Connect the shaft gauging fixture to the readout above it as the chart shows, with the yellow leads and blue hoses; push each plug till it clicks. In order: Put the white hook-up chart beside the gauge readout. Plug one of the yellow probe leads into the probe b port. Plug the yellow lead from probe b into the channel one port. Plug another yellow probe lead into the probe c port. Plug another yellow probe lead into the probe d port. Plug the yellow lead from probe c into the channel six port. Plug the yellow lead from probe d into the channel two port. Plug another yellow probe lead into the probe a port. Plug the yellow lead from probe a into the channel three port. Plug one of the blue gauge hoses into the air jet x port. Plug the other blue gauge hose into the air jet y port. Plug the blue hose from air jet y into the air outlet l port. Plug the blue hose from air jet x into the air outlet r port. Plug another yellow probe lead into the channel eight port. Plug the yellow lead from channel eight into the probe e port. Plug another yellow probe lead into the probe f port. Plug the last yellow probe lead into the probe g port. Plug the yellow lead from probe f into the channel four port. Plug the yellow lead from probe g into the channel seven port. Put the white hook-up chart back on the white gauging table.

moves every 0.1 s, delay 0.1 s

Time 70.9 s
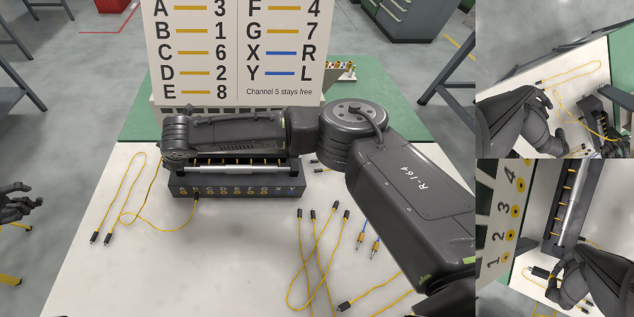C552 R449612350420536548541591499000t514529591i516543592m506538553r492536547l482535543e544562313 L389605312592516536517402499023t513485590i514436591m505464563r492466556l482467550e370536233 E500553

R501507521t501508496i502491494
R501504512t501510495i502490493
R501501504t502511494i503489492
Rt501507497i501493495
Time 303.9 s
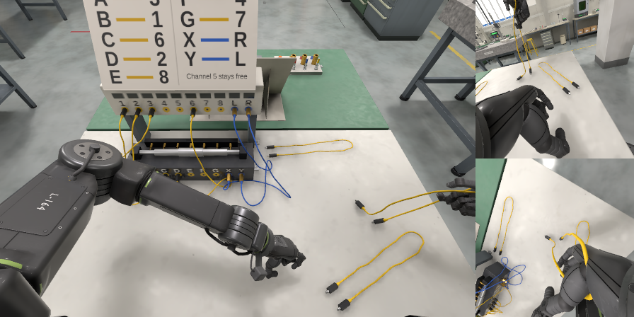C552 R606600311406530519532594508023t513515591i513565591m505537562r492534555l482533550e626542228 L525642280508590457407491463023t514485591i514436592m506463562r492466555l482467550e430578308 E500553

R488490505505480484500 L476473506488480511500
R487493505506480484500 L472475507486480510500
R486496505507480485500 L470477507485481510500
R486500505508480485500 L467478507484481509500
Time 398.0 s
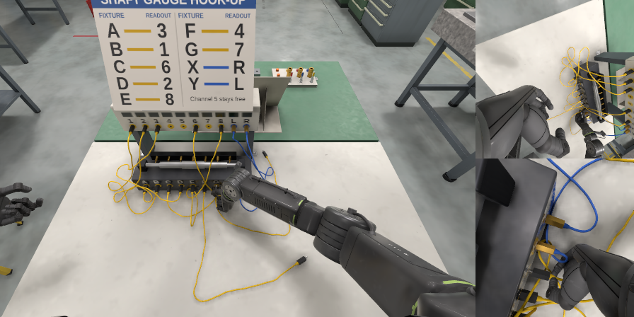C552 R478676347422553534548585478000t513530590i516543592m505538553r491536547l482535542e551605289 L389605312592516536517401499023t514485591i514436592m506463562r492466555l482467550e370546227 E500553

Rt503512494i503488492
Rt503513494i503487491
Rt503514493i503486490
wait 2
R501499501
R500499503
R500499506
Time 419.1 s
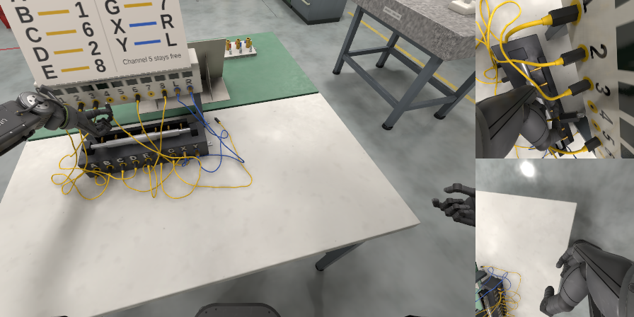C552 R608605310408516536517598501023t514515590i514564592m506537563r492534555l482533550e626533233 L402615386573523565527404504000t513470591i519457592m506462552r492464547l481464542e387559287 E500553

L501499502483493513500t502490495i498508495
L501500503485494512500t503489494i499509494
L500500503487495510500t503488494i499510493
L500500502492496507500t504487492i502512491
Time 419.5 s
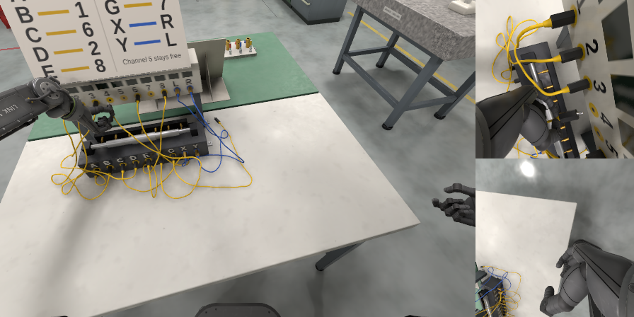C552 R608605310408516536517598501023t514515590i514564592m506537563r492534555l482533550e626533233 L402616387564543564538410522000t512469591i516457592m506462552r492464547l481464542e390554292 E500553

Lt504488494i503511493
Lt503492496i501507495
Lt503493497i501507496
hold
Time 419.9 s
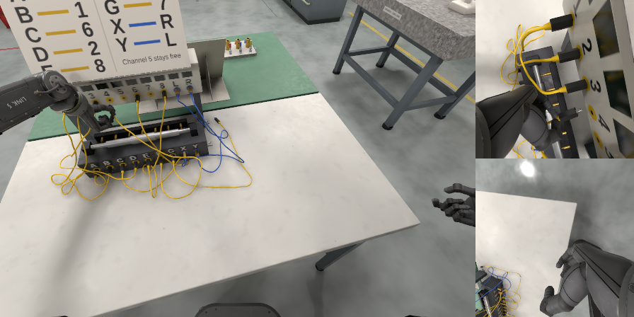C552 R608605310408516536517598501023t514515590i514564592m506537563r492534555l482533550e626533233 L402616387560549563542414528000t513469591i518457592m506462552r492464547l481464542e392553293 E500553

L500500499i498506496
hold
hold
hold
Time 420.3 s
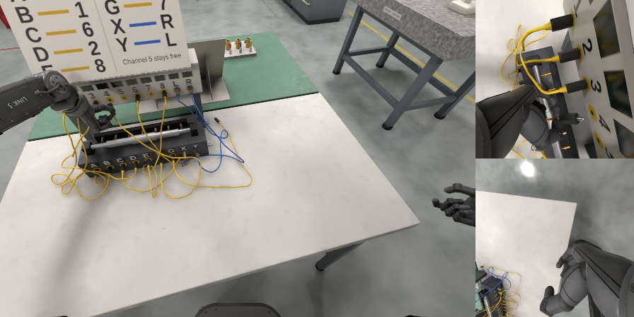C552 R608605310408516536517598501023t514515590i514564592m506537563r492534555l482533550e626533233 L402616388560550563542414528000t513469591i520458592m506462552r492464547l481464542e392553294 E500553

hold
hold
L500499498499499502500
L500499499498497505500
L500500499497496508500
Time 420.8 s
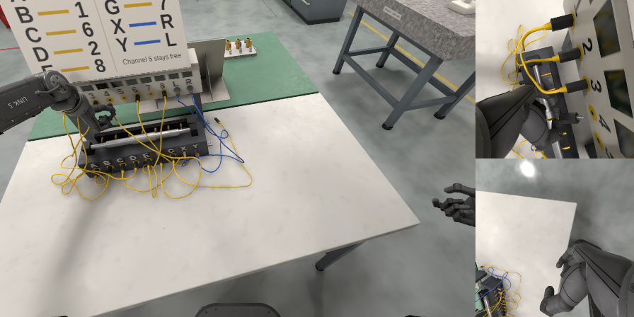C552 R608605310408516536517598501023t514515590i514564592m506537563r492534555l482533550e626533233 L402617387558551563543415529000t513469591i520458592m506462552r492464547l481464542e392553294 E500553

L500501500496494509500
L500501500496494509500
L500502500497495508500
L499501500498496506500
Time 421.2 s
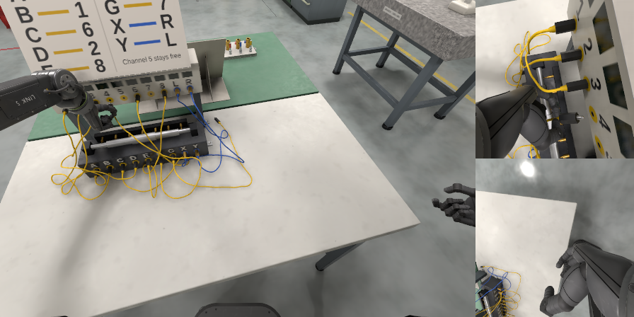C552 R608605310408516536517598501023t514515590i514564592m506537563r492534555l482533550e626533233 L401617388549559564549420535000t513469591i520458592m506462552r492464547l481464542e394551295 E500553

hold
hold
hold
hold
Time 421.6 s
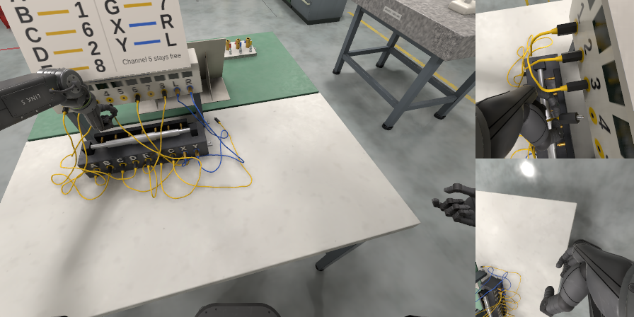C552 R608605310408516536517598501023t514515590i514564592m506537563r492534555l482533550e626533233 L401618388546561565550422537000t513469591i520458592m506462552r492464547l481464542e394550296 E500553

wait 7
L499500498
hold
hold
L499500502
L498500506
L497500509
L497500510t502492496i497506496
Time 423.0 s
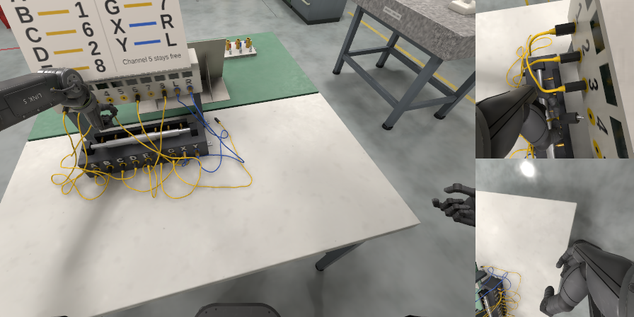C552 R608605310408516536517598501023t514515590i514564592m506537563r492534555l482533550e626533233 L401618390546561565550422537000t513469591i520458592m506462552r492464547l481464542e396551298 E500553

Lt503491495i498507495
L498499504t503489494i498508494
L499499501t504488493i499510493
Lt504492496i501507495
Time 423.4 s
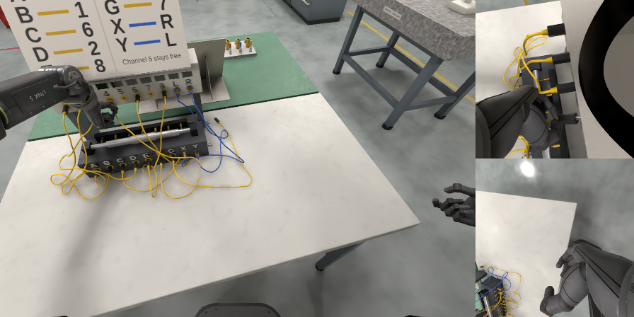C552 R608605310408516536517598501023t514515590i514564592m506537563r492534555l482533550e626533233 L400618392546561565550422537000t511469590i516457592m506462552r492464547l481464542e398552299 E500553

Lt504493497i501507496
Lt504491496i501508495
Lt504490495i500509494
Lt504489494i499509494
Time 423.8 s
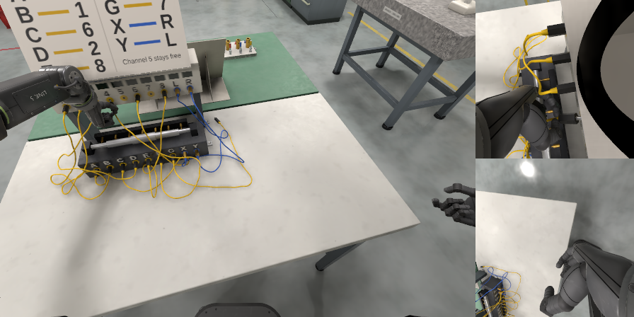C552 R608605310408516536517598501023t514515590i514564592m506537563r492534555l482533550e626533233 L400618392546561565550422537000t512469591i518457592m506462552r492464547l481464542e398553299 E500553

Lt504488493i500511492
Lt505486492i502513491
Lt505490495i502509494
Lt504493497i501507496
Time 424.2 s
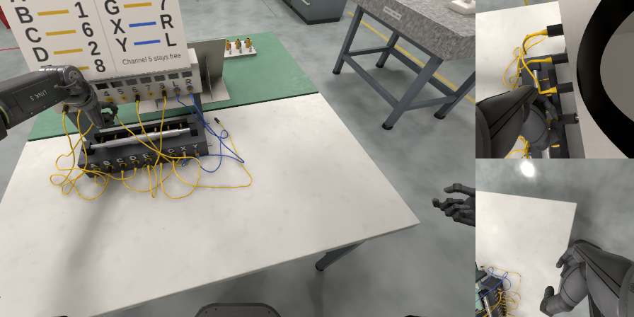C552 R608605310408516536517598501023t514515590i514564592m506537563r492534555l482533550e626533233 L400618392546561565550422537000t511469591i516457592m506462552r492464547l481464542e398552300 E500553

Lt505492496i502508495
Lt504492496
Lt504491495i500509494
Li502508495
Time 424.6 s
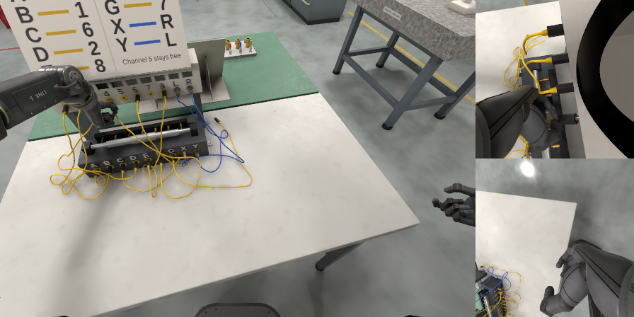C552 R608605310408516536517598501023t514515590i514564592m506537563r492534555l482533550e626533233 L400618392546561565550422537000t511469591i516457592m506462552r492464547l481464542e398552300 E500553

Lt505492496i502507495
Li502508495
Li501507496
L499499499t505490495i502509494
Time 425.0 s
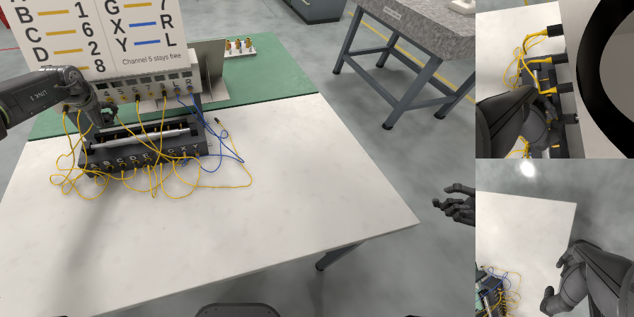C552 R608605310408516536517598501023t514515590i514564592m506537563r492534555l482533550e626533233 L400618392546561565550422537000t511469591i517457592m506462552r492464547l481464542e398552300 E500553

L499498499t505489494i502510493
L499495499t504488494i499511493
L498494498t505487492i502512491
L498492497t506486491i503513490
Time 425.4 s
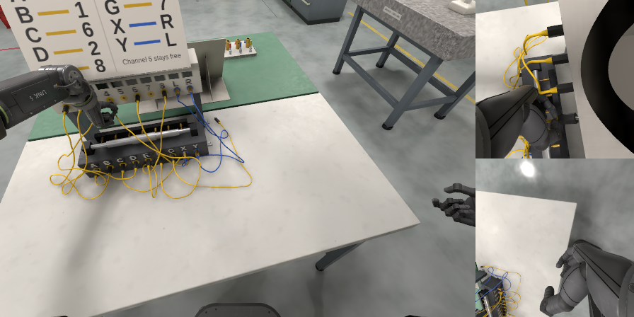C552 R608605310408516536517598501023t514515590i514564592m506537563r492534555l482533550e626533233 L400617392546561565550422537000t511469591i516457592m506462552r492464547l481464542e398552299 E500553

L497490497
L497489497
L497489497
L497490497
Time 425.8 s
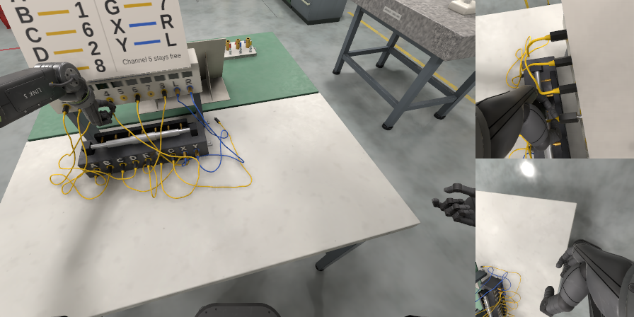C552 R608605310408516536517598501023t514515590i514564592m506537563r492534555l482533550e626533233 L400615391546561565550422537000t511469590i516457592m506462552r492464547l481464542e396550298 E500553

L497490498
L497492501
L496494505
L496496507
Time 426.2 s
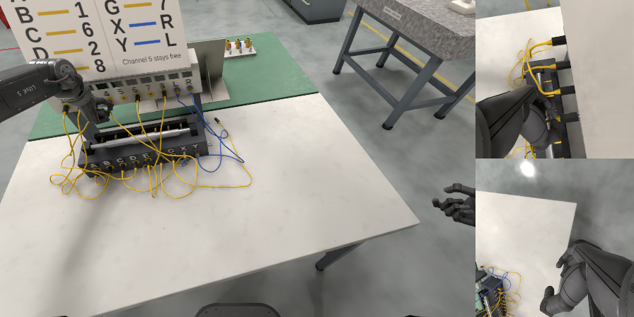C552 R608605310408516536517598501023t514515590i514564592m506537563r492534555l482533550e626533233 L399613391546561564550422537000t511469590i516457592m506462552r492464547l481464542e396549298 E500553

L496498509
L497499509
hold
hold
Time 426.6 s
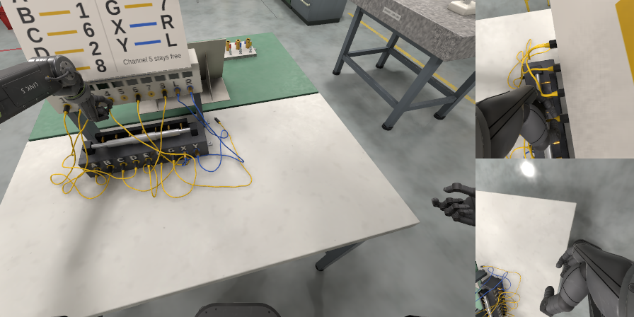C552 R608605311408516536517598501023t514515590i514564592m506537563r492534555l482533550e626533234 L398612393546561565550422538000t510468590i516457592m506462552r492464547l481464542e398551301 E500553

hold
L499499504500501500500
hold
hold
hold
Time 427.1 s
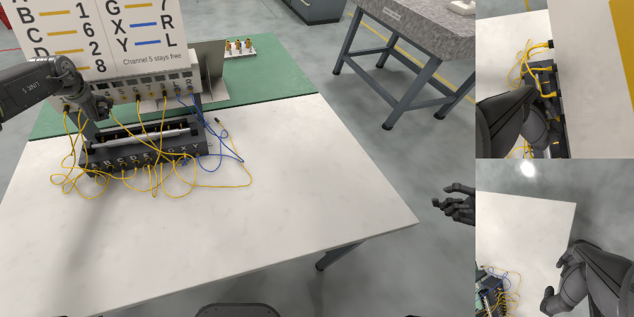C552 R608605311408516536517598501023t514515590i514564592m506537563r492534555l482533550e626533234 L398612393546561564550422538000t510468590i516457592m506462552r492464547l481464542e399551301 E500553

hold
L500500498t506487493i503513491l500500501
L502500490t505494497i501505496m500500502r500501501l501501502
L504500482t504507501i499490500m500501503r500501503l501502505
L506500473t503515500i498481500m499501508r500502507l501502506
